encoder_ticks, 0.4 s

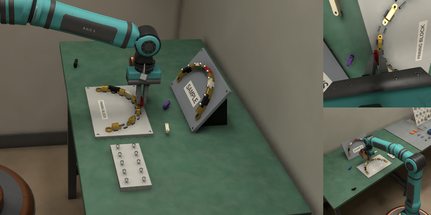R joints -14 3 103 0 74 -93, 660 145 46, 0 0 -100, -96 -28 0, 10. Camera 738 -1435 1027, 0 84 -54, 99 6 9
1894,2081,3223,2048,2889,993,10

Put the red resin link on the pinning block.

1895,2073,3240,2048,2881,989,0
